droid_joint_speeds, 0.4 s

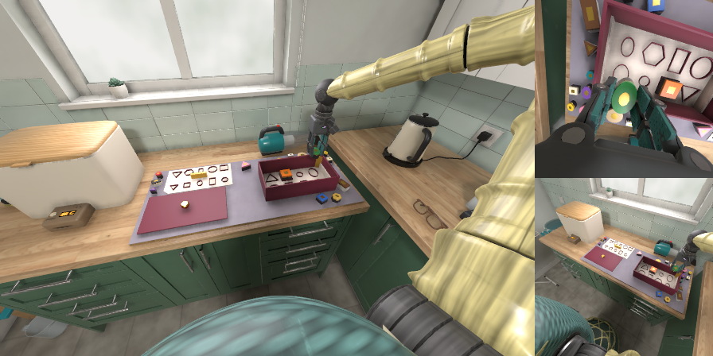R joints 154 47 12 107 -55 -62 33, 673 -452 150, 0 1 -100, 18 98 1, 35. Torso joints 636. Base. Head -20 42. Camera 128 -31 581, 70 -26 -67, -35 -94 0

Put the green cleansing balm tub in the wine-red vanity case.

[0.01, 0.05, -0.05, 0.03, -0.06, 0.03, -0.10, 0.78, 0.000, 0.000, 0.000, 0.000, 0.00, 0.00]
